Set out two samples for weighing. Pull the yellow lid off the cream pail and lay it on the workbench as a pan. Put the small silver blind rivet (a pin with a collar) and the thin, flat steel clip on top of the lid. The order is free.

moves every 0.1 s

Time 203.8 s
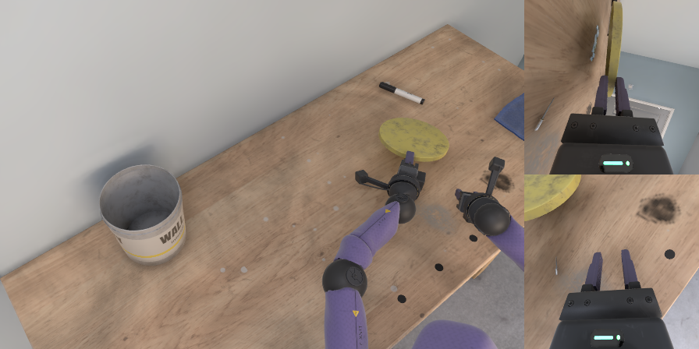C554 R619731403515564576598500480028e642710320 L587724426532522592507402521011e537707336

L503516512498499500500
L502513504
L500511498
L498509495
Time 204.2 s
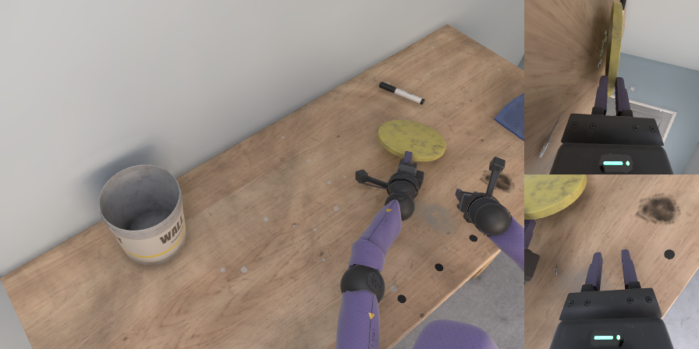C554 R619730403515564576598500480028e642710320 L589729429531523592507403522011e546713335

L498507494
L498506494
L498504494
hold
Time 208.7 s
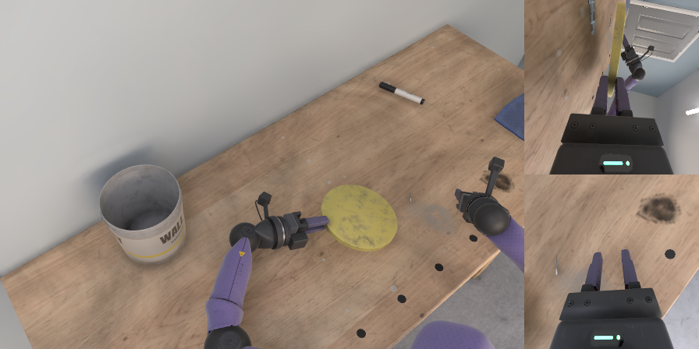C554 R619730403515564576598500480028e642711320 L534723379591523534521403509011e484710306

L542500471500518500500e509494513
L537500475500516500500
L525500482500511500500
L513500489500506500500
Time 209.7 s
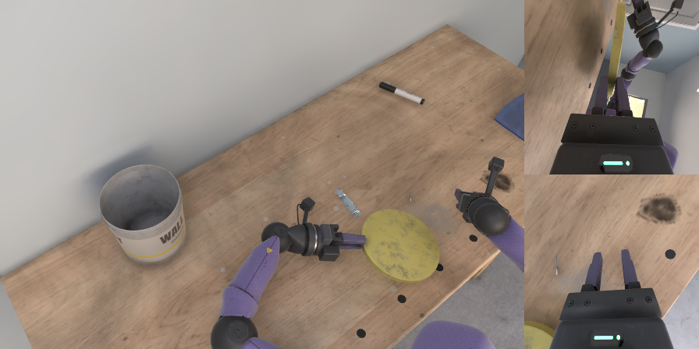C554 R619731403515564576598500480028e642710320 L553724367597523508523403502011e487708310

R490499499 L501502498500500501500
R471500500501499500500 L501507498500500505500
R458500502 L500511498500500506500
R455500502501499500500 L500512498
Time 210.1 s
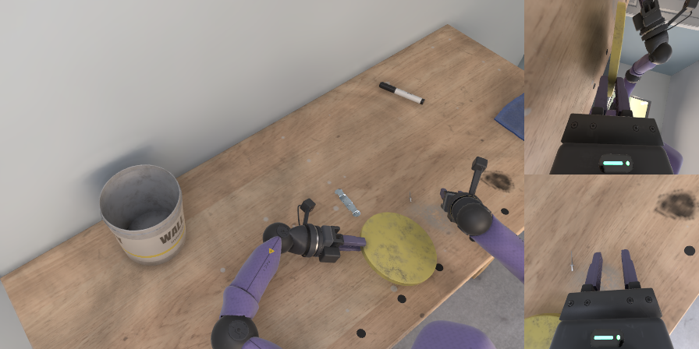C554 R608731404515563576598500481028e635710323 L553727367596528508528404502011e487708310

R455500501500498500500 L501510498
R456500501500498500500 L502505498
R466499501 L501502499500500500512
R485499499
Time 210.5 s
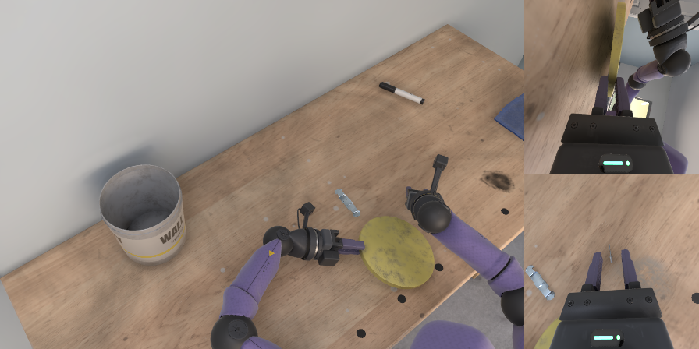C554 R589731405513563576599500483028e619710325 L553730367596528508528404503011e487709310

hold
L502499498
hold
hold
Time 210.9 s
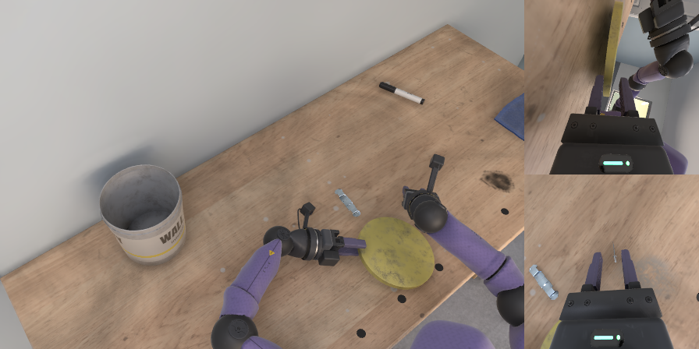C554 R588731405513563577599500483028e618710325 L553730367596528507528404503023e487709310

L501503498500500505500
L501510498499500512500
L501513498499500515500
L500513499499500515500
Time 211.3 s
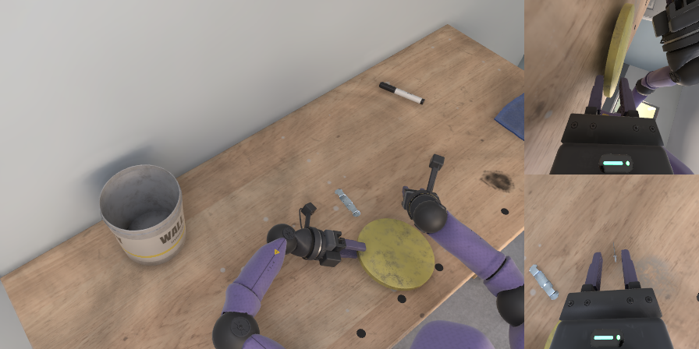C554 R588731405513563577599500483028e618710325 L553734367591542507542409504023e488707311

L500509498500500511500
L500505498500500505500
L499502498
L496501498
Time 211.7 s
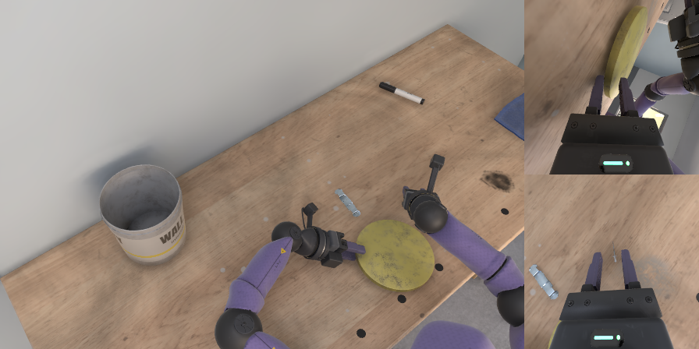C554 R588731405513563577599500483028e618710325 L553736367586550507550414504022e489705312

L491500498
L487500498500500501500
L488499498
hold
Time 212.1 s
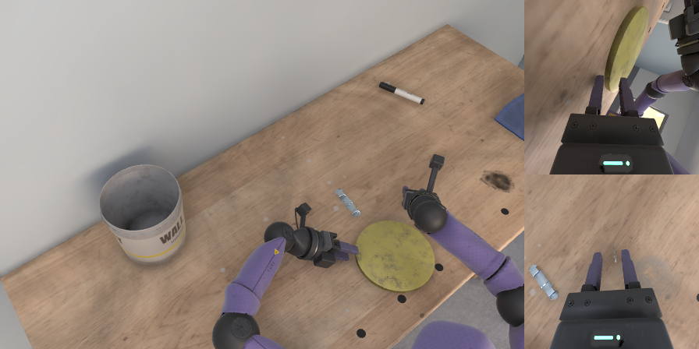C554 R588731405513563577599500483028e618710325 L548736366586551507550414504023e488706310

L499499498
hold
hold
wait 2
R503499498 L501500498
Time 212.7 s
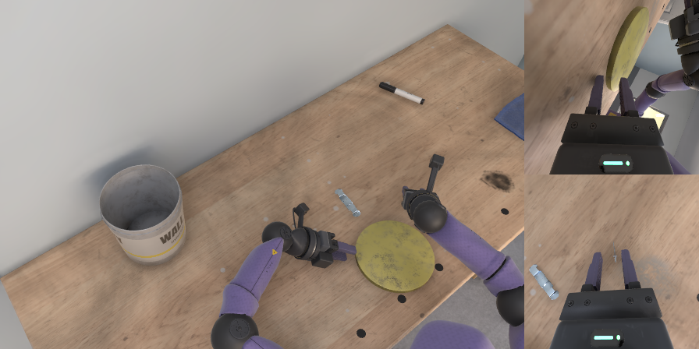C554 R588731405513563577599500483028e618710325 L548736366586551507551414504023e488706310

hold
hold
hold
R503509502500497500500 L498481499500500501500
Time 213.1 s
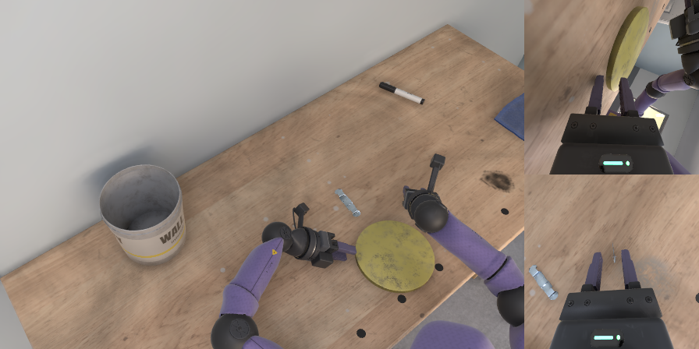C554 R589731405513563577599500483028e618710325 L547736366586551507551414504023e488706310

R505517506501494500500 L496466501500499503503
R505517504 L499473506501496507500
R503514500500499500500 L503489511503495511504e511490511
R501511498 L504499515504494514500e513490512
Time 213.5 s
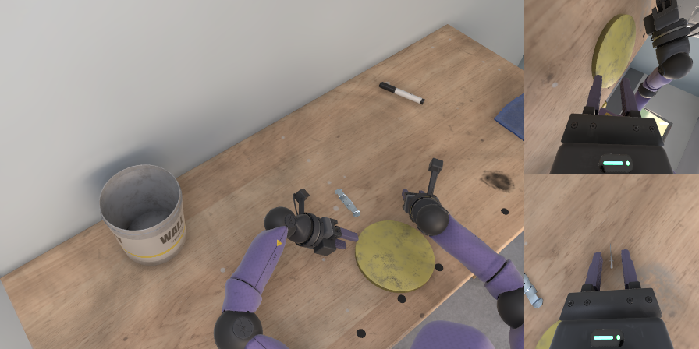C554 R590737408509562578599500488028e620714326 L546727369581557510557418505027e490701311

R500508497500500500472 L504503516503493516500e516487513
R501503497 L504503516503493516500
L504504516504493516505
L504504516504493516500e518492513
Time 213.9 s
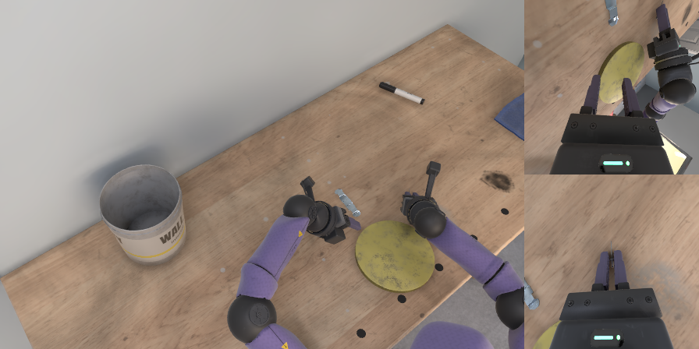C554 R589740408509562578599500489007e620715326 L548728376564574521574433508032e496695315

R503503498 L504503516504492516500e519494514
L504503516504492516500
L503503516504493516504
L503502517504493516500
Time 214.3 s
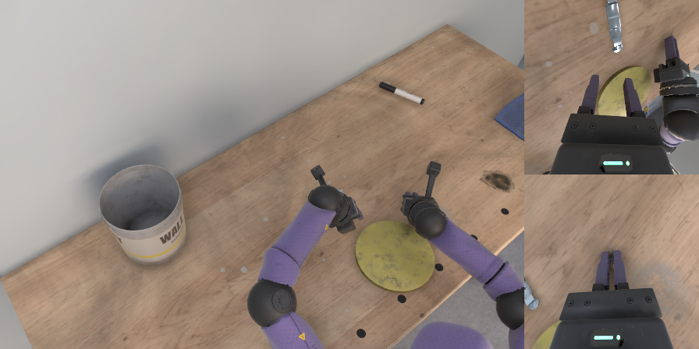C554 R589740408509562578599500489006e620715326 L549730385539586532588455515036e505691320

L503502516504493516500e526497515
L503502515504493516500e525501514
L503502515504493516505e528502514
L503501516504493516500e531503513
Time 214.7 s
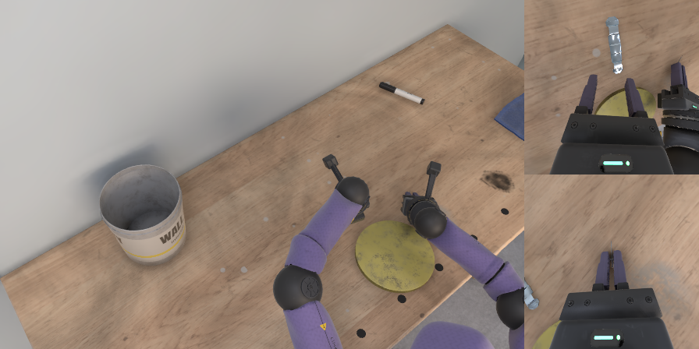C554 R589740408509562578599500489006e620715326 L550731392516591538594474522041e516689325

L503501515504493515500e532505513
L503501514503493514500
L502501512503494513500
L502500507503496509500
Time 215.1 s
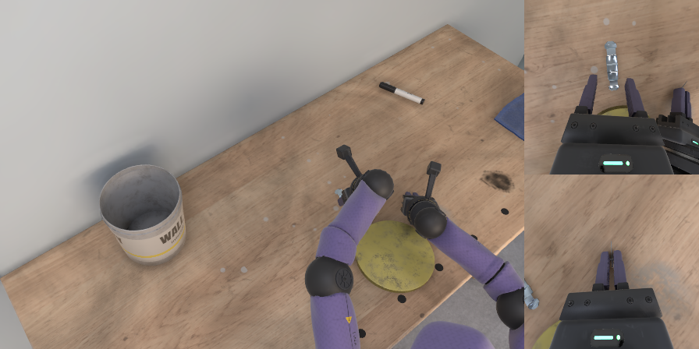C554 R589740408509562578599500489006e620715326 L551732400489590543595496532041e529691330

L501499502502498505503e510509506
hold
hold
hold
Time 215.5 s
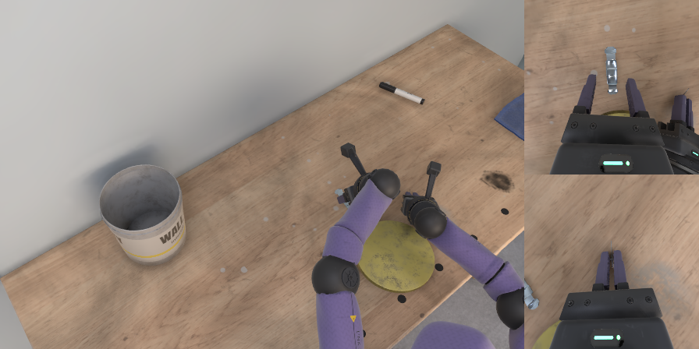C554 R590740408509562578599500489006e620715326 L551732401484588544594500534044e531692331

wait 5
L500500498
hold
hold
hold
R501485493 L499508504
R499469485 L497516510500501500500
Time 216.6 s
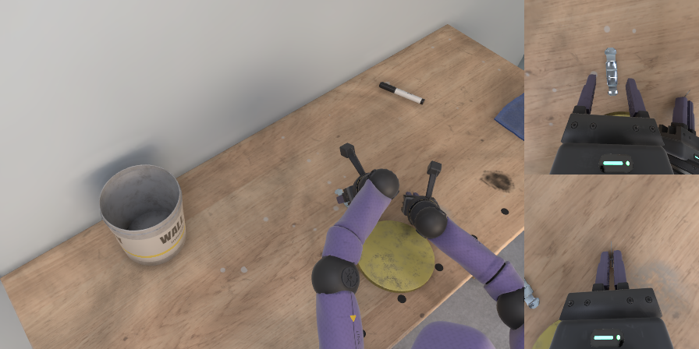C554 R590737407509562578599500488006e620713326 L550734403484588544594500534044e531694331

R494473470 L498516506
R490486456 L499513500
R489494450 L500510497
R488498449 L500508497500500500460
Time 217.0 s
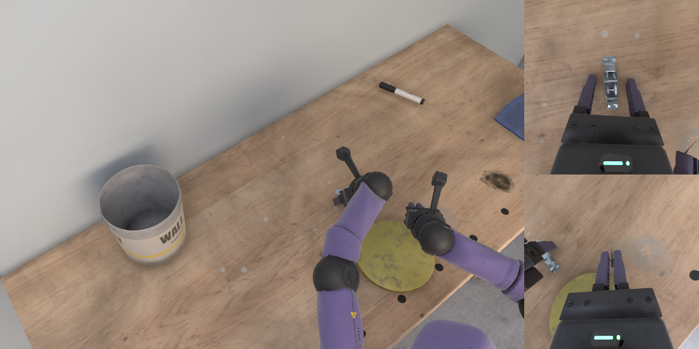C554 R586730394509562578599500489006e629709324 L550740405485588544594500533044e532697333

R488499449e509495497 L500505497500500500460
R488501451 L500505497500500500460
R489511459 L500505498499500500467
R491520469 L500505499499500500500
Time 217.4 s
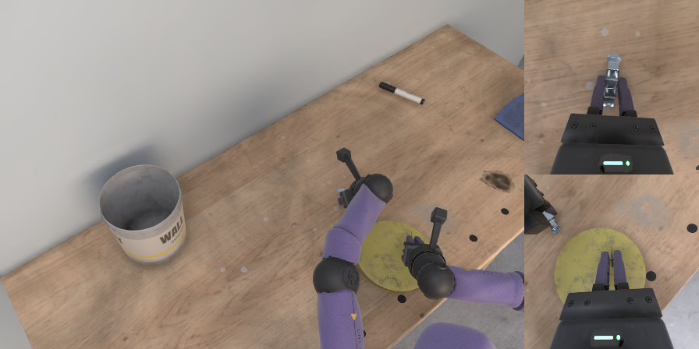C554 R581731370509562578599500489006e631708324 L550740405485588545594500533019e532697333

R496518483
R499511494499500500512
hold
hold
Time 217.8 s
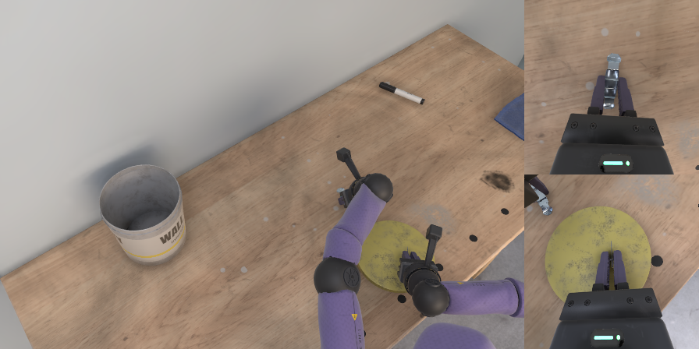C554 R580736366509562578599500489006e631711324 L550740405485588545594500533019e532698333

hold
hold
hold
R503483501 L501487494
R509468503500500500513 L504472488
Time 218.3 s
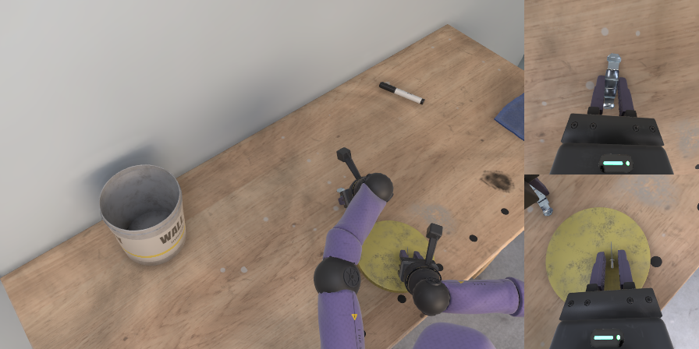C554 R580734367509563577599500489018e631710324 L550738405485588544594500533019e532697333

R523472503 L509473474
R537485502501500500525 L514485460
R545493504 L516494455
R548497505500500500512 L517498454
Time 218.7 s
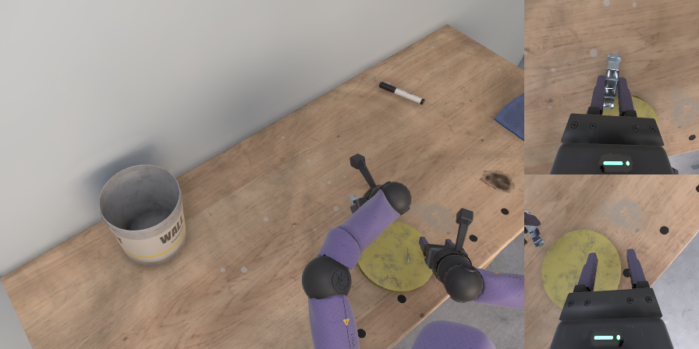C554 R594726369509562578599500489043e643707319 L556731391485588545595500533019e525686327

R548498505 L517499454e496484488
R547498505500500500513 L516500455
R547498505 L513510462
R544498504 L510520471
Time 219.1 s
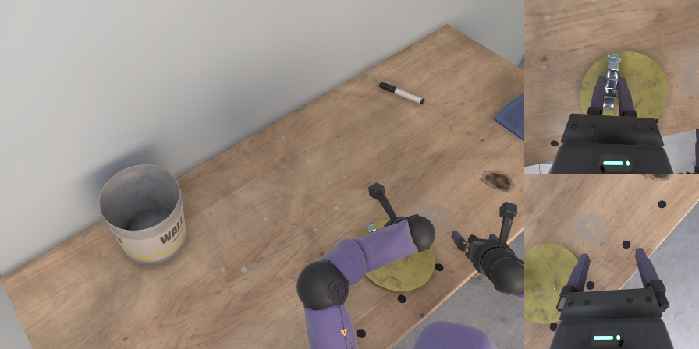C554 R615725372508563577599500489068e658710309 L563732373485588545595500533019e523680321

R527499502 L505519484
L501511494499500500512
hold
R498499499 L499502499
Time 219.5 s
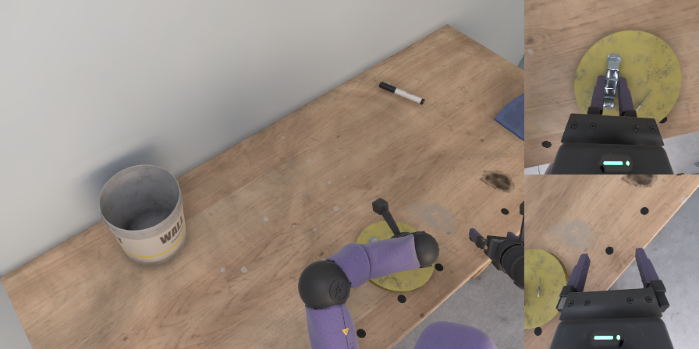C554 R622725373508563578599500489068e662711305 L564737369485588544594500533023e523680322

hold
hold
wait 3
R498500500
R497500501
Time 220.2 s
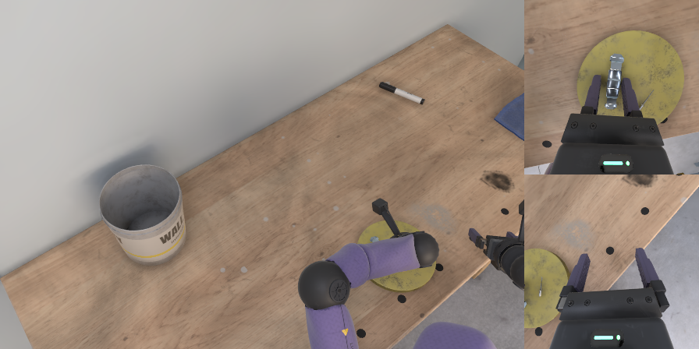C554 R622725373508563577599500489068e662711305 L564737369485588544594500533030e523680322

hold
hold
L499499499500500500503
L497481499
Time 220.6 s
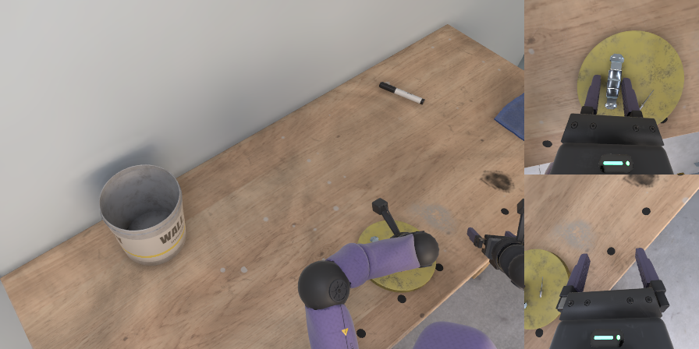C554 R622725374508563577599500489068e661711306 L564736369484588544594500533031e523680322

L494461497500500500520
L485455488e484494489
L475459480500500500521e473499488
L470462476e470503488
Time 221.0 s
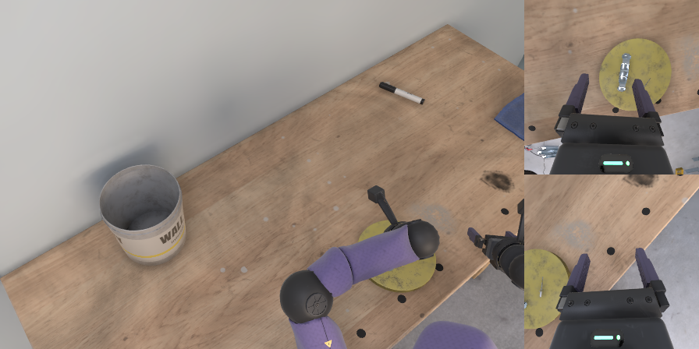C554 R622725373508563578599500489068e662711305 L556718363485588544595500533068e516677316

L471466477
L482479485
L494493494
hold
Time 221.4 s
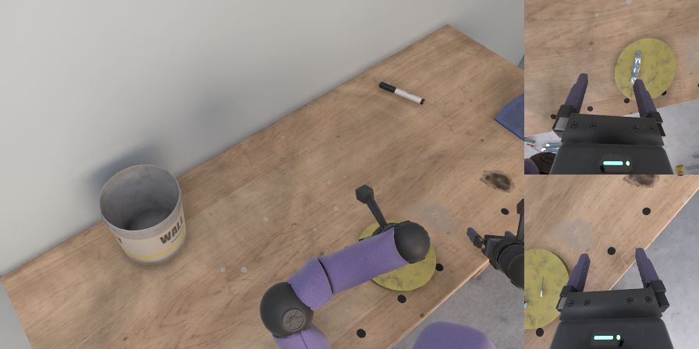C554 R621725373508563578599500489068e661711306 L550710358485588544595500533068e508677311

hold
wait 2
L499499499
hold
hold
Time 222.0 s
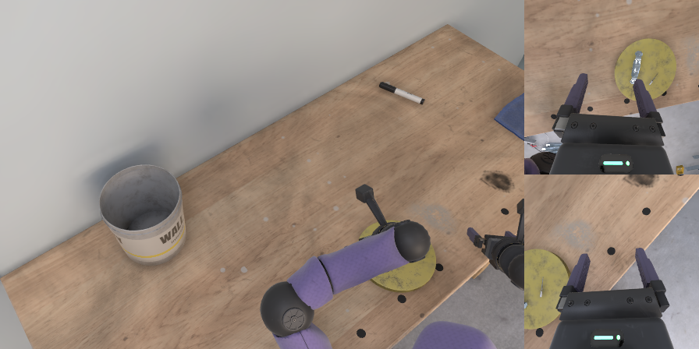C554 R621725374509563577599500489068e661711306 L550710358484588544594500533068e508677311

hold
hold
hold
hold
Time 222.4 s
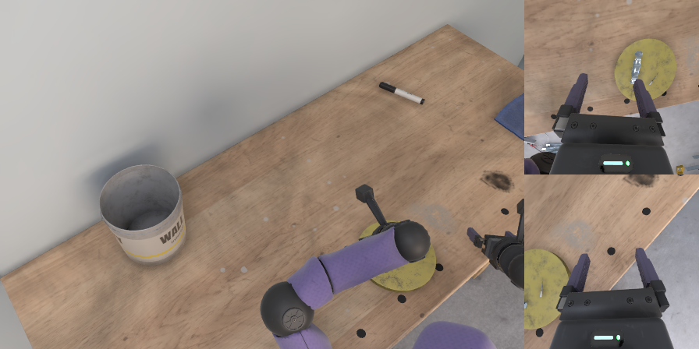C554 R621725374509563577599500489068e661711306 L550710358484588544594500533068e508677311

hold
hold
hold
hold
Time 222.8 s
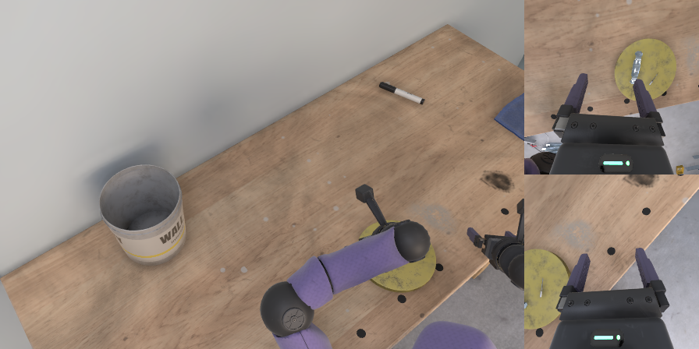C554 R621725374509563577599500489068e661711306 L550710358484588544594500533068e508678311

done
